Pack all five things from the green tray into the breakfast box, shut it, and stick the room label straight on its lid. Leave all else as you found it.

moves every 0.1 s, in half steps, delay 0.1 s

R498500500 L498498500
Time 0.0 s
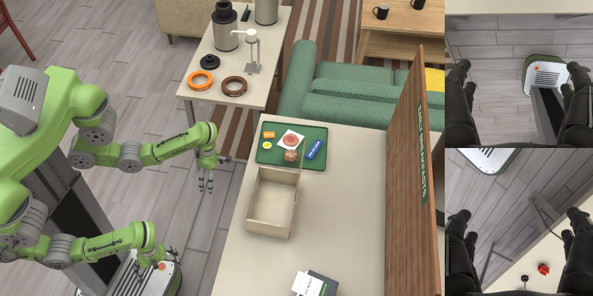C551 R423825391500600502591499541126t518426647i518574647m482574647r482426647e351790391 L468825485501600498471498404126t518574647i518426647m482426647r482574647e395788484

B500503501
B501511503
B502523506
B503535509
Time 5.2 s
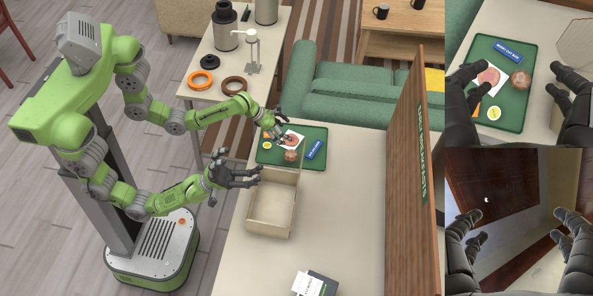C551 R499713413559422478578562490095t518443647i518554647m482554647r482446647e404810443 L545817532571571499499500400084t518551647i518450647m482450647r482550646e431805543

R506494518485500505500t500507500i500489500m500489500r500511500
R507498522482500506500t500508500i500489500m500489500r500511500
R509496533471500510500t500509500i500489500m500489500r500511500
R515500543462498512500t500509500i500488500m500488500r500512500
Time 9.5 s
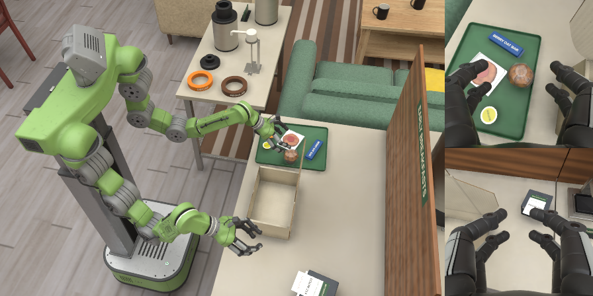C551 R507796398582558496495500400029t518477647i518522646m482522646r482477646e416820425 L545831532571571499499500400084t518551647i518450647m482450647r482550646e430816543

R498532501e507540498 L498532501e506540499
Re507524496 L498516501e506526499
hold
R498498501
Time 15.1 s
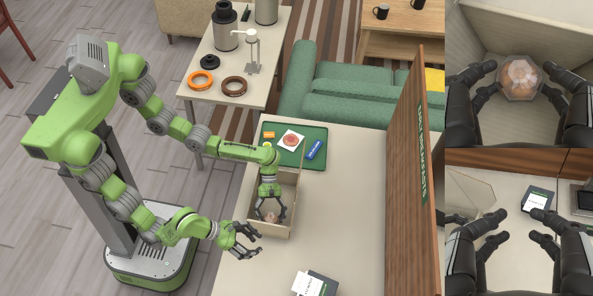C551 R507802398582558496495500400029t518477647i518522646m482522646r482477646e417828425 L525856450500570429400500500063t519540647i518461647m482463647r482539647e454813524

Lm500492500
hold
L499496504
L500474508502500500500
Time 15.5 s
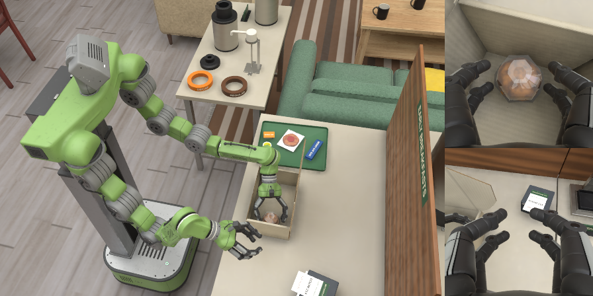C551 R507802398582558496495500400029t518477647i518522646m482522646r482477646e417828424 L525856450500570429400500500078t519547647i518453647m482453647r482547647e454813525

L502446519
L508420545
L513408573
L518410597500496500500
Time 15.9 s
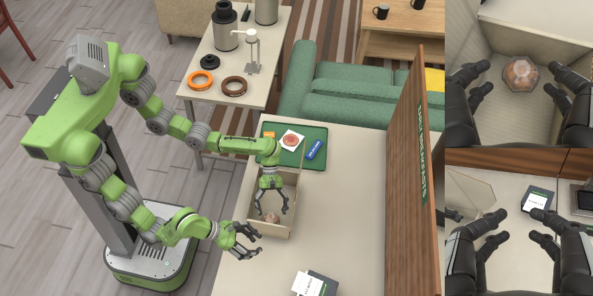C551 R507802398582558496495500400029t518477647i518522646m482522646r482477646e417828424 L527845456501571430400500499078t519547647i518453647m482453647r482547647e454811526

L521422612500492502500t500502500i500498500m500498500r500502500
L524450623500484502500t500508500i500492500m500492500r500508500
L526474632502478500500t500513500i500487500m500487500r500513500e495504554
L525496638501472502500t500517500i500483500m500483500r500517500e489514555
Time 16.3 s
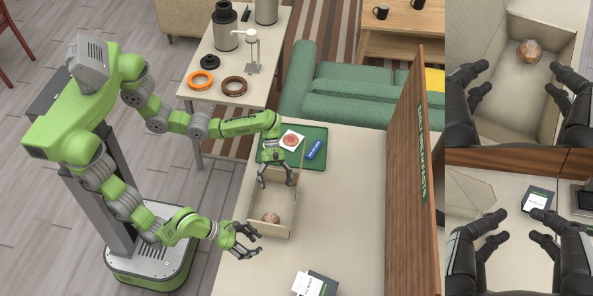C551 R507802398582558496495500400029t518477647i518522646m482522646r482477646e417828424 L532831479506571430400500491087t519552647i518449647m482449647r482551647e455807535

L525502638501470502500i500485500m500485500r500516500e487514554
L527504636502470500500t500509500e488510551
L527508636504468501500e490508549
L530510635504466501500e491506545
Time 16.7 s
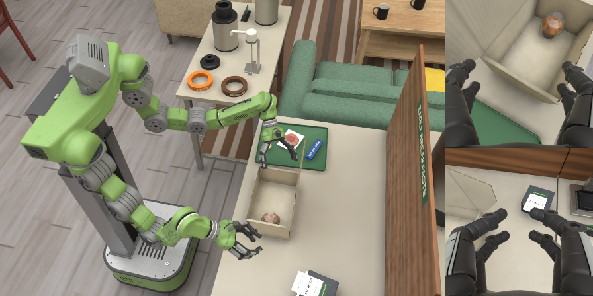C551 R507802398582558496495500400029t518477647i518522646m482522646r482477646e417828424 L538832507520572433404500471120t519568647i518432647m482432647r482569647e452810547

L532516631502462500500e494508544
Re502498499 L537522628502458500500e497512540
L542528625504454501500
L545530622504452501500
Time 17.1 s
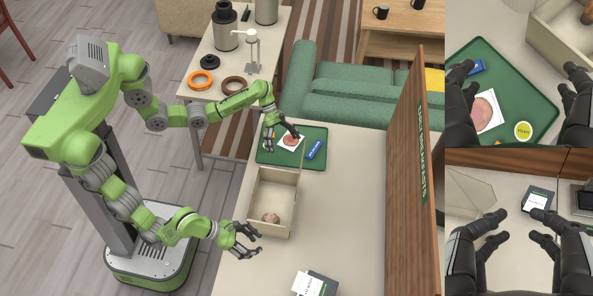C551 R507802398582558496495500400029t518477647i518522646m482522646r482477646e417828424 L546836534537573442416499446121t519569647i518431647m482431647r482570647e450812556

L546536618504452501500
L540530600504458499500
L531524575504466499500
L518512543502478499500
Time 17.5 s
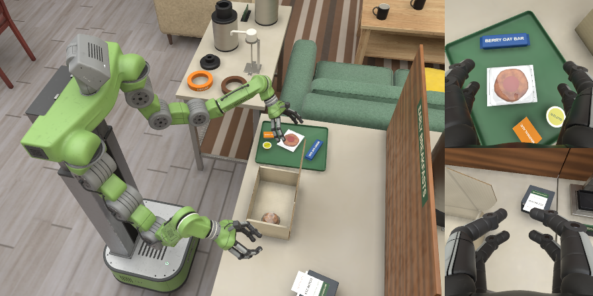C551 R507802398582558496495500400029t518477647i518522646m482522646r482477646e417828424 L555843557551574457436499423121t519569647i518431647m482431647r482569647e451813562

hold
hold
hold
hold
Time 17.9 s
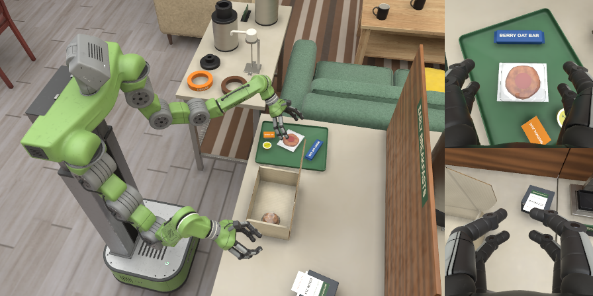C551 R507802398582558496495500400029t518477647i518522646m482522646r482477646e417828424 L557844561554574461442500419121t519569647i518431647m482431647r482569647e451813563

hold
L499498498
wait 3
L498518491
L500540484
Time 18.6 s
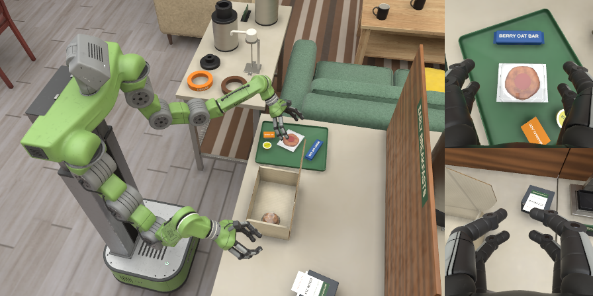C551 R507802398582558496495500400029t518477647i518522646m482522646r482477646e417828424 L557844560554574461442500419121t519569647i518431647m482431647r482569647e451814563

L503556480
L507554481
L508548485
L507536489t500497500i500502500m500502500r500498500
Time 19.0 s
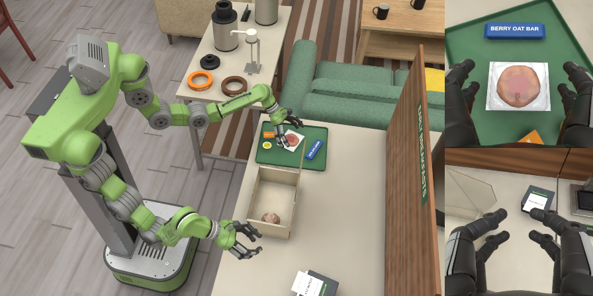C551 R507802398582558496495500400029t518477647i518522646m482522646r482477646e417828424 L559855556554575461441500419121t519569647i518431647m482431647r482569647e450817561

L506520493t500491500i500508500m500508500r500492500
L503508497t500488500i500511500m500511500r500489500
Li500511500m500511500r500489500
Lt500494500i500511500m500511500r500490500
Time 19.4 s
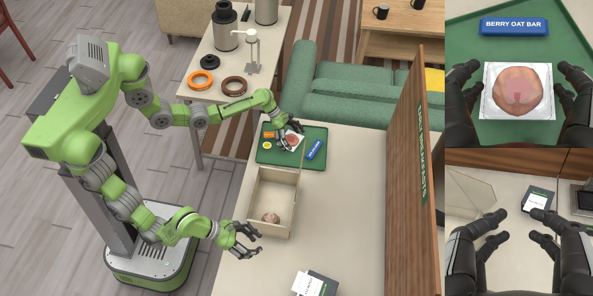C551 R507802398582558496495500400029t518477647i518522646m482522646r482477646e417828424 L560859555554574461442500419103t519559647i518440647m482440647r482560647e451817561

Lt500496500i500511500m500511500r500489500
Lt500496500i500511500m500499500r500501500
Lt500494500i500504500m500498500r500502500
Lt500493500i500504500
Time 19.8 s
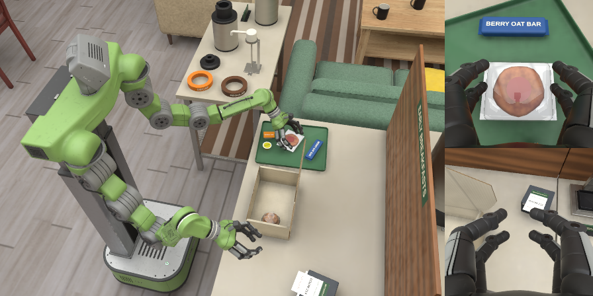C551 R507802398582558496495500400029t518477647i518522646m482522646r482477646e417828424 L560859555554574461442500419083t519552647i518453647m482443647r482558647e451817561

Lt500492500i500504500
Lt500502500i500501500m500502500r500499500
Lt500501500i500507500m500508501r500492501
Lt500504500i500502500m500502500r500498500
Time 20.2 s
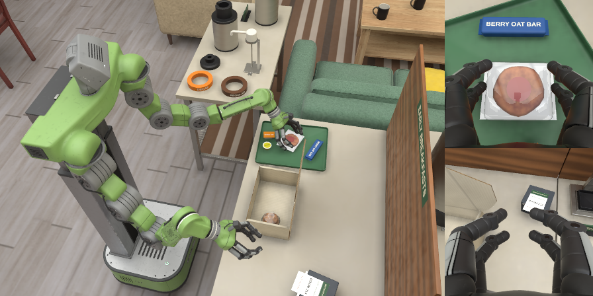C551 R507802398582558496495500400029t518477647i518522646m482522646r482477646e417828424 L560859555554574461442500419076t519548647i518455647m482443647r482558647e451817561

Lt500499500i500501500m500499500r500501500
Lt500498500
hold
Lt500498500
hold
Lt500499500
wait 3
L498496500t500508500i500488500m500502500r500496500
L498494500t500514500i500482500m500497500r500502500
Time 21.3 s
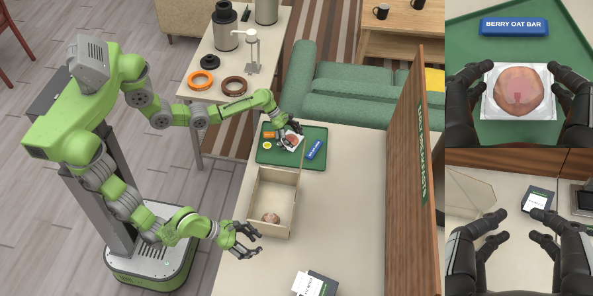C551 R507802398582558496495500400029t518477647i518522646m482522646r482477646e417828424 L560859555554574461442500419073t519546647i518457647m482443647r482558647e451817561

L498492500t500518500i500479500m500491500r500508500
L498490500t500515499i500483499m500487499r500514499
L496488501t500510499m500491499r500509499
L491482504m500496500r500504500
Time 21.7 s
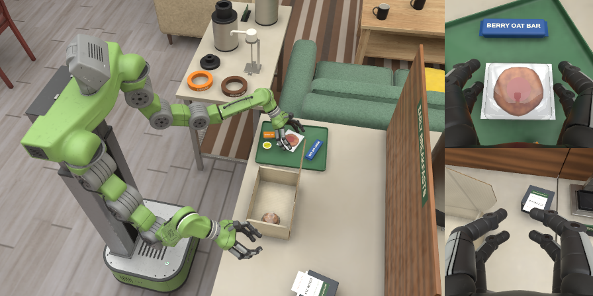C551 R507802398582558496495500400029t518477647i518522646m482522646r482477646e417828424 L560858555554574461442500419112t519564647i518436647m482435647r482565647e451817561

L483460510
L476440515i500499500
L475434517
L478446513
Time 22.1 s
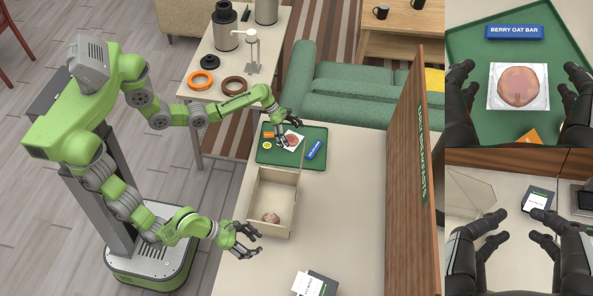C551 R507802398582558496495500400029t518477647i518522646m482522646r482477646e417828424 L557849558555574461442500419122t519569646i518431646m482431647r482569647e449816561

L488466507
hold
L498498501
hold
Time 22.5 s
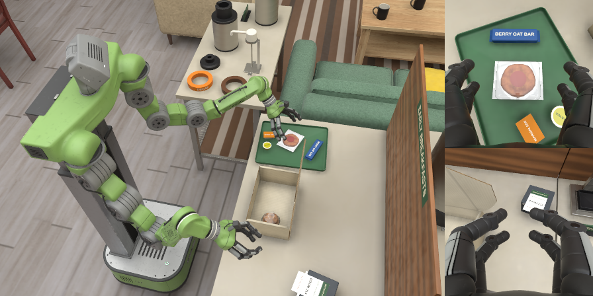C551 R507802398582558496495500400029t518477647i518522646m482522646r482477646e417828424 L555844559555574461442500419122t519569646i518431647m482431647r482569647e448815562

L498502500
L503520495
L511540488
L516552485
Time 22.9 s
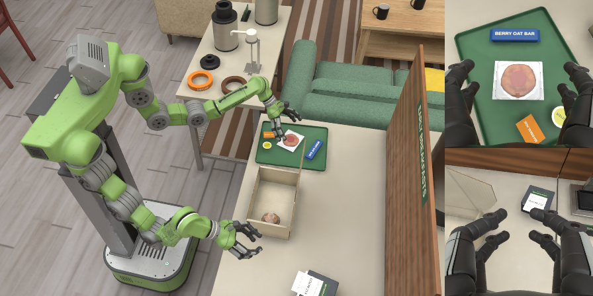C551 R507802398582558496495500400029t518477647i518522646m482522646r482477646e417828424 L555845559554574461442500419122t519569646i518431647m482431647r482569647e448815562

L518552486
L515548489
L511536490t500496500i500503500m500502500r500498500
L506520493t500491500i500509500m500508500r500492500
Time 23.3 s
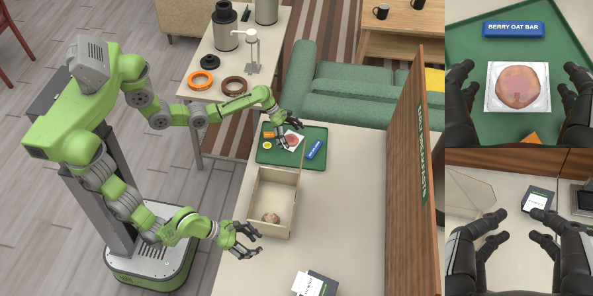C551 R507802398582558496495500400029t518477647i518522646m482522646r482477646e417828424 L559856556554575461441500419122t519569646i518431647m482431647r482569647e450817561

L501508496t500488500i500512500m500511500r500489500
L500500500t500490500i500512500m500511500r500489500
Lt500493500i500512500m500511500r500489500
Lt500496500i500512500m500511500r500489500
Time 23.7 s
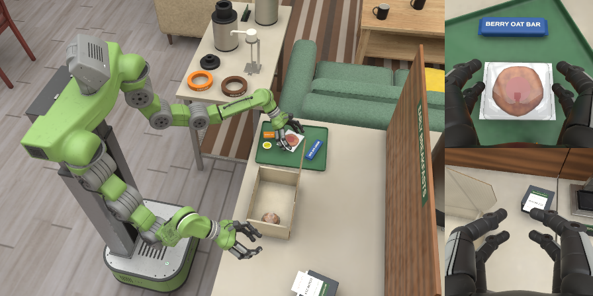C551 R507802398582558496495500400029t518477647i518522646m482522646r482477646e417828424 L560859555554574461442500419099t519558646i518442647m482441647r482559647e451817561

Lt500496500i500511500m500499500r500501500
Lt500494500i500505500r500502500
Lt500492500i500504500
Lt500492500
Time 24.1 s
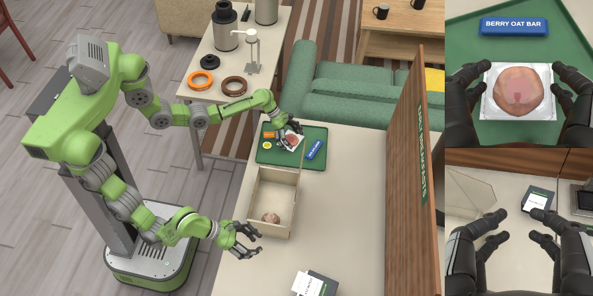C551 R507802398582558496495500400029t518477647i518522646m482522646r482477646e417828424 L560859555554574461442500419081t519552646i518455647m482443647r482558647e451817561

Lt500503500i500504500m500505500r500495500
Lt500501501i500510500m500511501r500489501
Lt500501500i500501500m500501500r500495500
Li500498500m500499500r500501500
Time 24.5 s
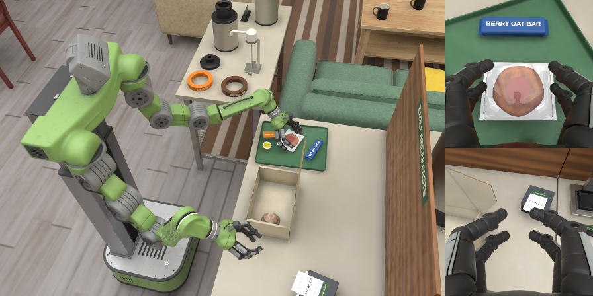C551 R507802398582558496495500400029t518477647i518522646m482522646r482477646e417828424 L560859555554574461442500419074t519549647i518459647m482444647r482556647e451817561

Lt500498500
hold
Lt500498500
hold
